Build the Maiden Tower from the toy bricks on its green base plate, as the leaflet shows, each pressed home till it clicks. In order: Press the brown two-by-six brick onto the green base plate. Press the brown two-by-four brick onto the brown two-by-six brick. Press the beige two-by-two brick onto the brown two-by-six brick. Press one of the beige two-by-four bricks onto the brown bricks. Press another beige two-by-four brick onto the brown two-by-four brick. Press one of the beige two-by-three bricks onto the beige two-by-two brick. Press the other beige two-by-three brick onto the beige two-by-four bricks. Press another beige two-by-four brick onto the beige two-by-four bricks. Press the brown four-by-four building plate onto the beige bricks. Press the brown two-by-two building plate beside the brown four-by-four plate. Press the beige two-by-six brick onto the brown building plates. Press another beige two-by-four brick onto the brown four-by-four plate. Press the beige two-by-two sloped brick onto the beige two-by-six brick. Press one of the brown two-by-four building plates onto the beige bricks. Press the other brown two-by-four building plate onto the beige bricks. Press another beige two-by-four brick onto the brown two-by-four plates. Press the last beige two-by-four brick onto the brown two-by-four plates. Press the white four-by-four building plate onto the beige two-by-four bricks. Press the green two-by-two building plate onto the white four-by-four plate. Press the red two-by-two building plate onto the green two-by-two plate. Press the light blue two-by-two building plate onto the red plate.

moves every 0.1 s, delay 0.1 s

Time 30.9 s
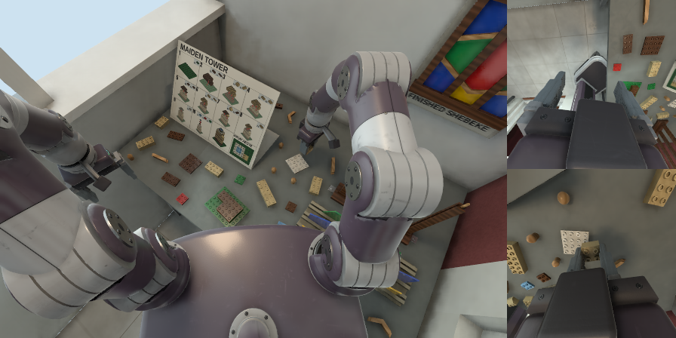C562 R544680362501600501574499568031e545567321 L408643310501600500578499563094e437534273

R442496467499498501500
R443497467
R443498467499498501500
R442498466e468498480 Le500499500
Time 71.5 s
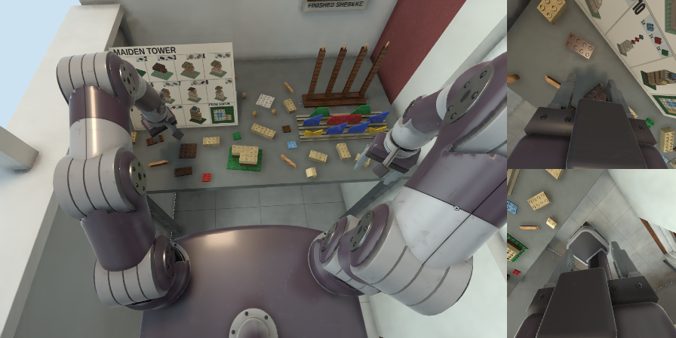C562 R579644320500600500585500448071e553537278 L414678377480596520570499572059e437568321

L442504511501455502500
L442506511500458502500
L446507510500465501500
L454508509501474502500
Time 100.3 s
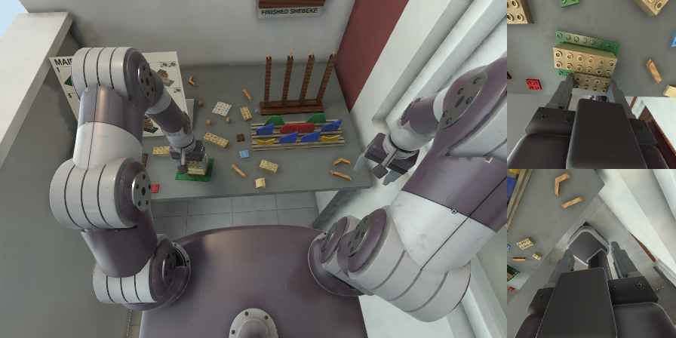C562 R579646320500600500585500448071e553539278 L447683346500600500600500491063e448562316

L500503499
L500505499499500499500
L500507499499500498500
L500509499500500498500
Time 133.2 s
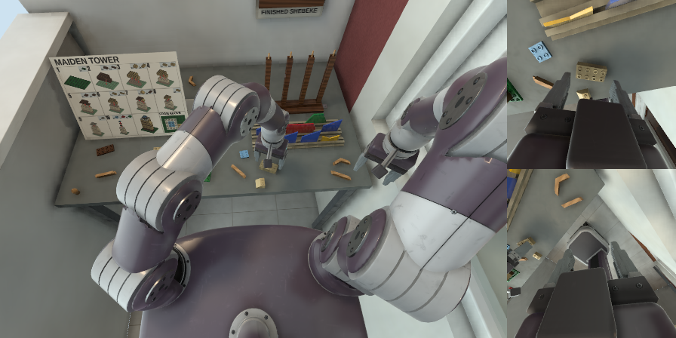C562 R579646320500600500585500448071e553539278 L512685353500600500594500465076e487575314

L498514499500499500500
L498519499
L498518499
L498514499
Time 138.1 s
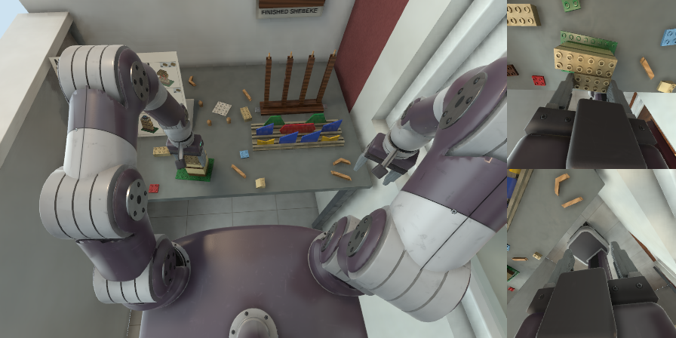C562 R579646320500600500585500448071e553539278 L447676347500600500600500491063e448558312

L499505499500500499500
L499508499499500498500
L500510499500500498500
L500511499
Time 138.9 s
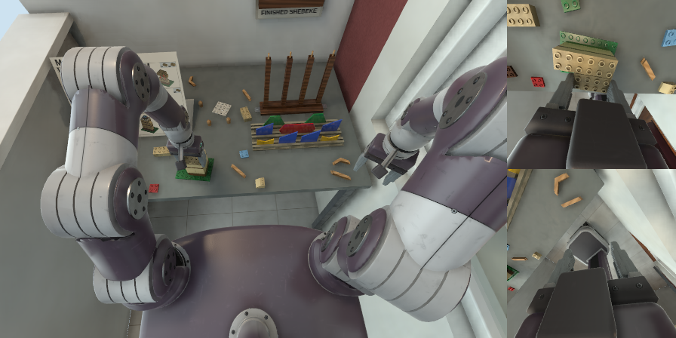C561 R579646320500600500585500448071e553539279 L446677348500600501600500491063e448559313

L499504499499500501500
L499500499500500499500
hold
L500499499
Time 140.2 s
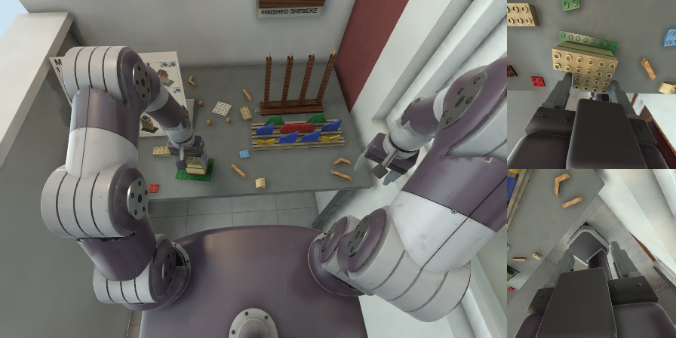C562 R579646320500600500585500448071e553539278 L447677347500600500600500491071e448559313

L502478498500502500500
L516477495500508500500
L532484492500517500472
L548494491500529500500
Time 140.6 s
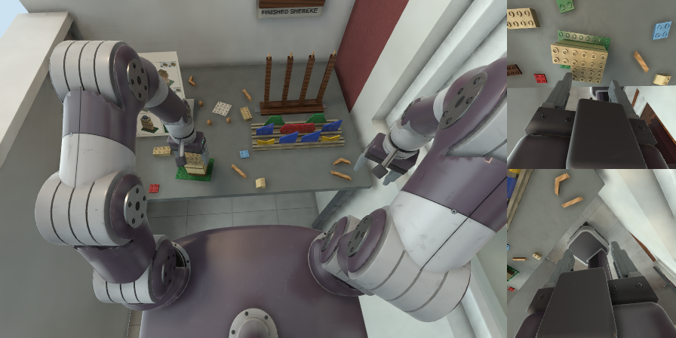C562 R579646320501600500585500448071e553539278 L451670346500600500599500483071e450555309

L558503489500539499500
L561510488499545499500
L560514487500548499500
L560517487500549499500
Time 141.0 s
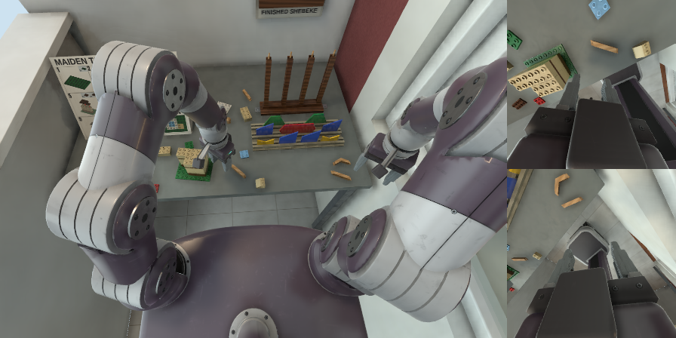C562 R579646320501600500585500448071e553539278 L475672342499600500574501432043e463554307

L559519488500546499500
L552520489500537499500
L543520491500528499500
L529518494500517499500
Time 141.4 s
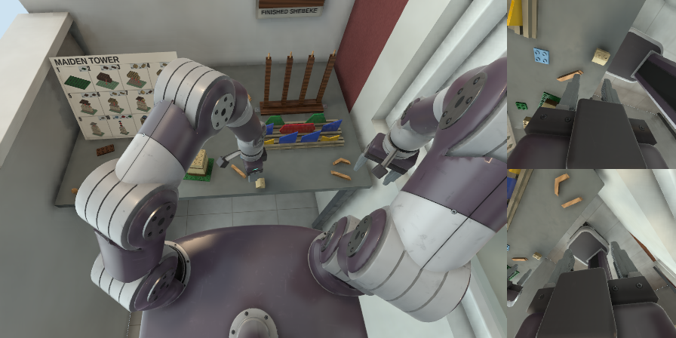C562 R579646320500600500585500448071e552539278 L497680338499600500523501403043e478561307

L517516496500509499500
L506509497
L501503498
hold
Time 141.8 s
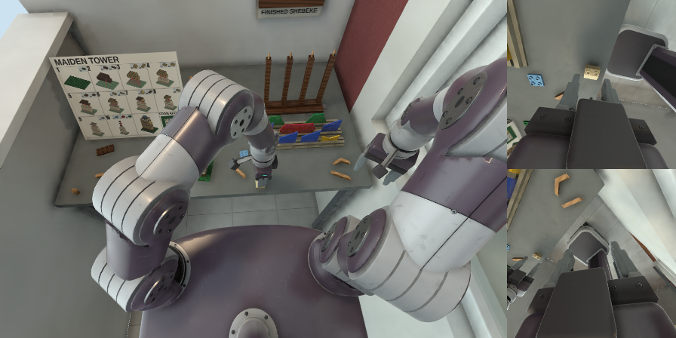C562 R579646320500600500585500448071e553539278 L504685337499600500511500401043e485567308

L499500499500501499500
hold
hold
L498506500
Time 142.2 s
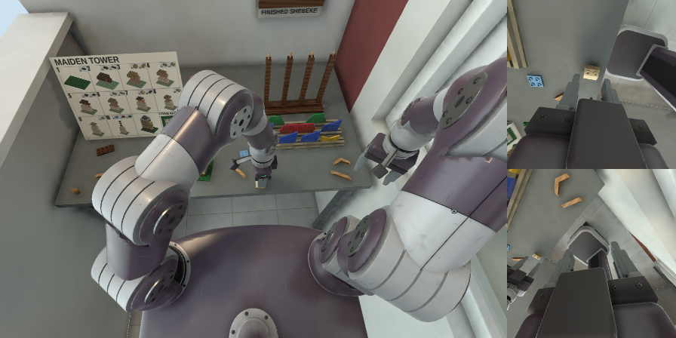C562 R579646320500600500585500448071e553539278 L504685337500600500510500400043e484567308

L497514500500501500500
L498518500
L499517500
L499514499
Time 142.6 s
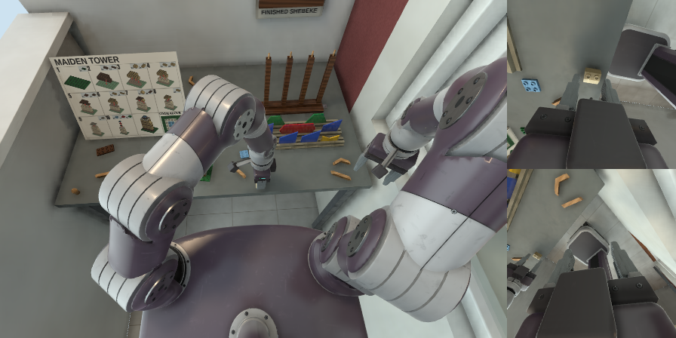C562 R579646320500600500585500448071e553539278 L503691337500600500509500400043e485571310

L499508499
L499503499
hold
hold
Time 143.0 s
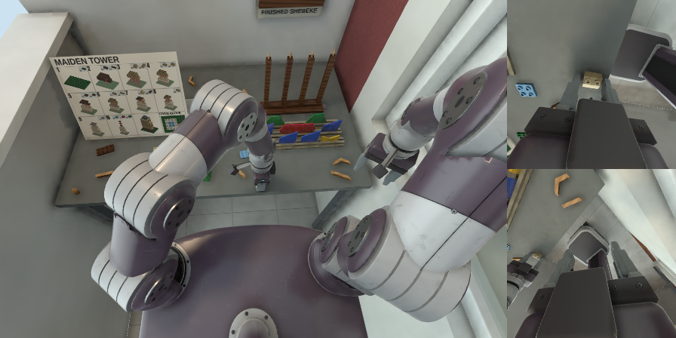C562 R579646320500600500585500448071e553539278 L503695337500600500509500400043e486574311

L500499499500500500460
L500499499500500500460
L499499500500500500466
hold
hold
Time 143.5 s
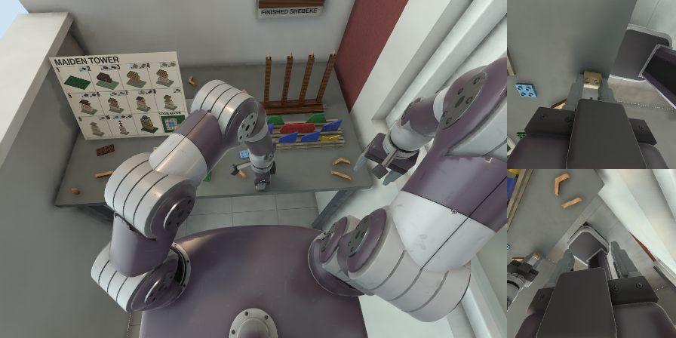C562 R579646320500600500585500448071e553539278 L503695337500600500509500400031e486575311

hold
L499488498
L499477499
L496471501500503500500
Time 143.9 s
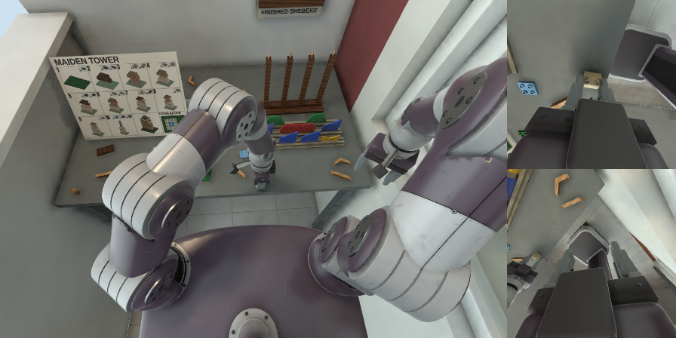C562 R579646320500600500585500448071e553539278 L503692337500600500509500400031e486573311

L490470503500508500500
L483464508500517500500
L477458511500525500500
L474458512500528500500
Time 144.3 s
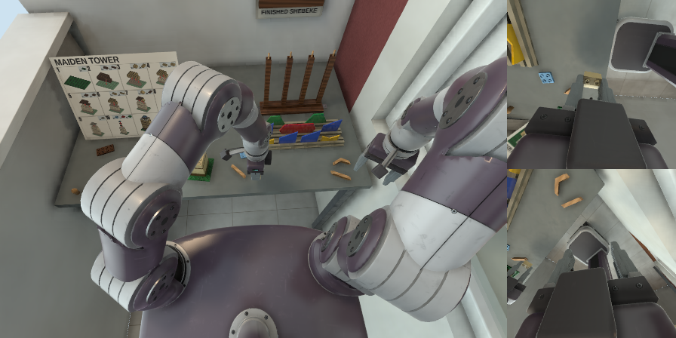C562 R579646320500600500585500448071e553539278 L498678339501600500491500400031e480563307

L475462511500526501500
L480471509500519501500
L485479507500512501500
L491489504500506501500
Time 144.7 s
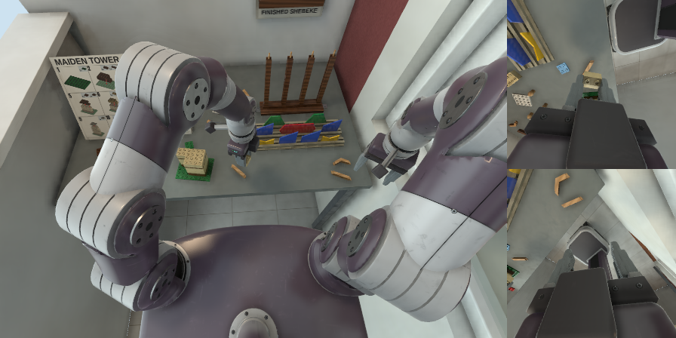C562 R579646320500600500585500448071e553539279 L490663344501600500460501408031e471553303

hold
hold
hold
L499499499 B502501504
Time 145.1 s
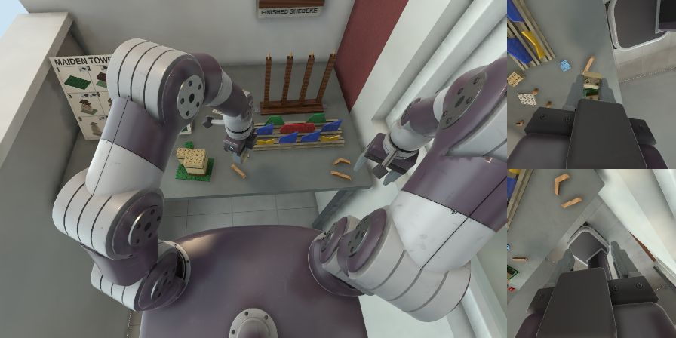C562 R579646320500600500585500448071e553539278 L488662345500600500457500410031e470552303

B508505516
B516510533
B524514549
B530518561
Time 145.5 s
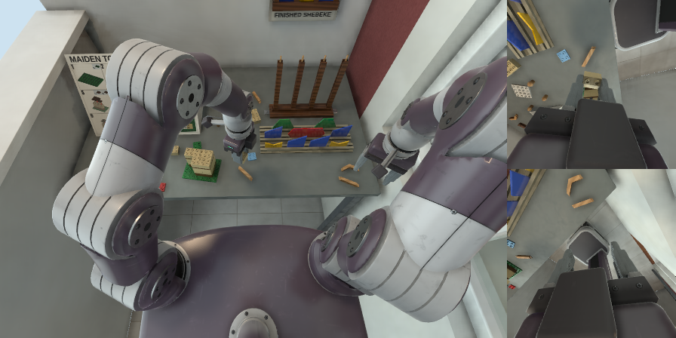C561 R578646321500600501585500448071e553539277 L487661345500600501457500410031e470552303

B532520567
B532521568
B530519563
B527516555
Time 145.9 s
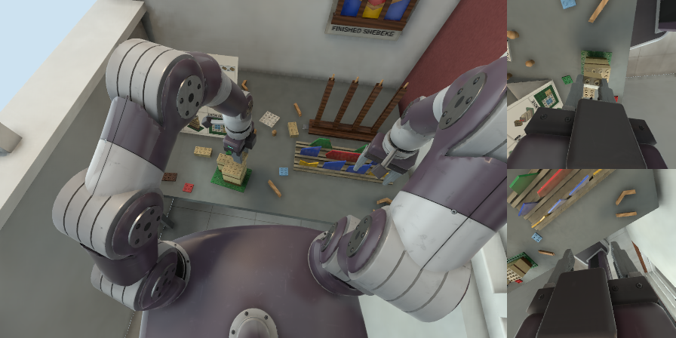C562 R579646320500600500585500448071e554539275 L488662344500600500457500410031e472552301

B520512541
B511507523
hold
hold
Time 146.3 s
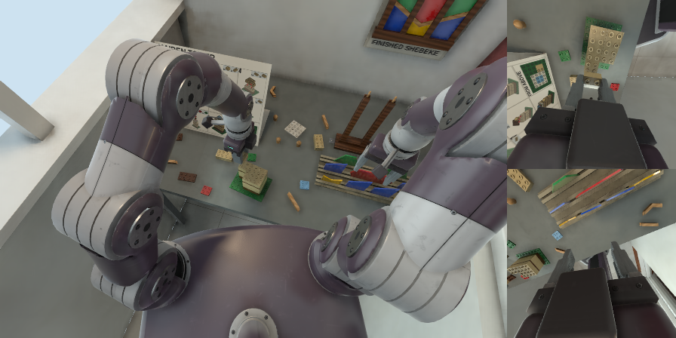C562 R579646319501600500585499448071e554538276 L488662344500600500457500410031e471551301

hold
hold
hold
hold
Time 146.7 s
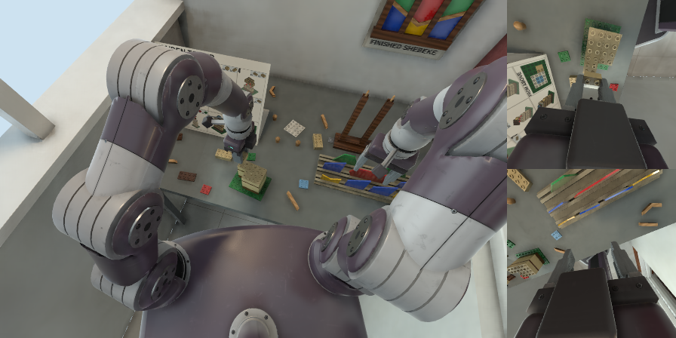C562 R579646320500600500585500448071e553539279 L488662345500600500457500410031e469552303

hold
hold
hold
hold
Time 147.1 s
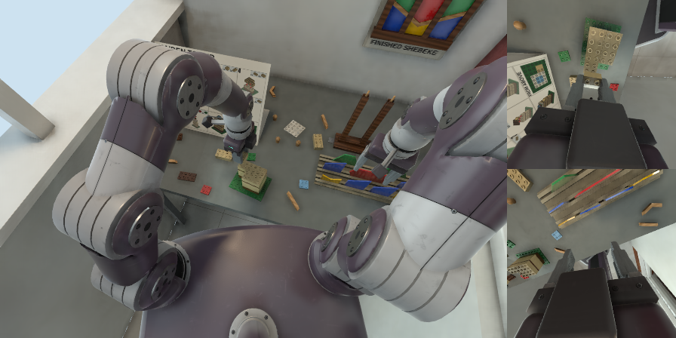C562 R579646320500600500585500448071e553539279 L488662345500600500457500410031e470552303

L501507499
L503514499
L503516499
L502512499
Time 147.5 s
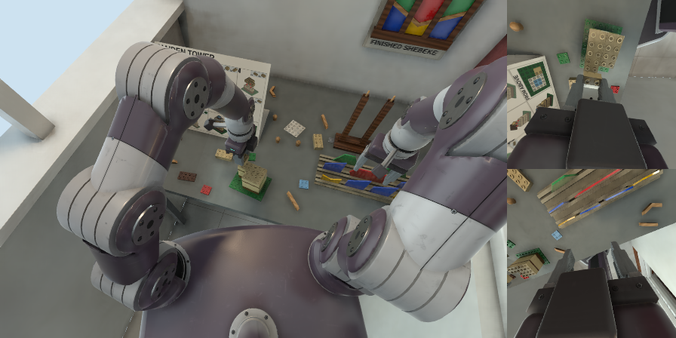C562 R579646320500600500585500448071e553539278 L489666345500600500457500410031e471553304

L500506499
hold
hold
L500499499
L500500499
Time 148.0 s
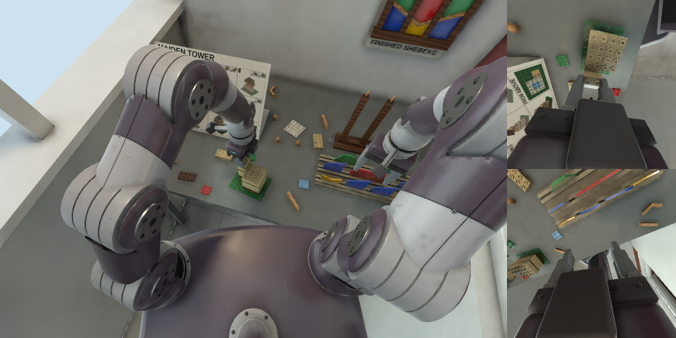C562 R579646320500600500585500448071e553539278 L489668345500600500457500410031e472556306

L500503500
L499506500
L499507500
L499506499501500500500
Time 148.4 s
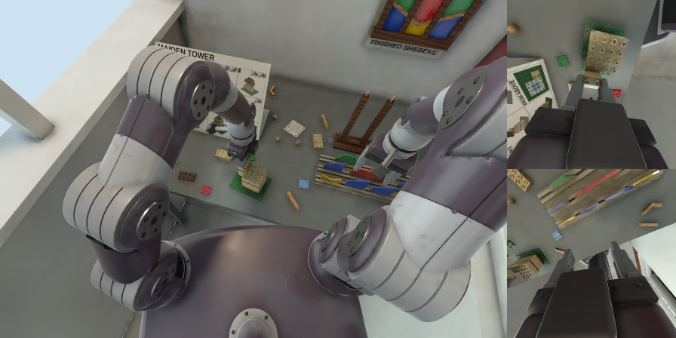C562 R579646320500600500585500448071e553539278 L489670345500600500457500410031e472557306

L500505499
L500504499
L499505499
L499508499
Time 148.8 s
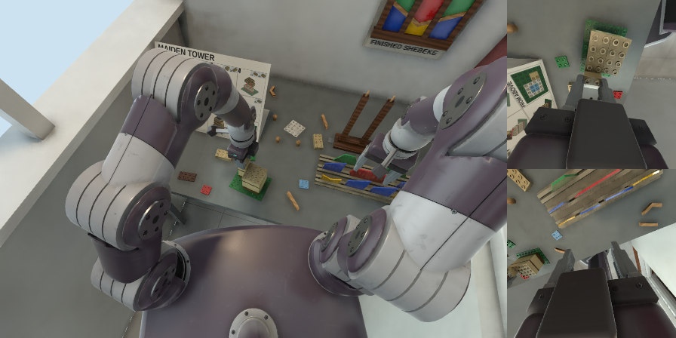C562 R579646320500600500585500448071e553539279 L490672345500600501457501410031e473558307

L499509499
L499510499
hold
hold
